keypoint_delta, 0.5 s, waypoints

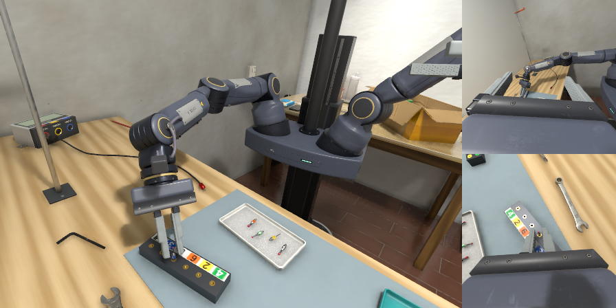R -84 357 313, 27 77 -58, -91 0 -42, 14. L 338 16 421, -95 7 30, 30 32 90, 110. Camera 405, 3 45 89, 100 -7 0

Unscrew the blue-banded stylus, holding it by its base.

R543501506422500470416500505 L500500500
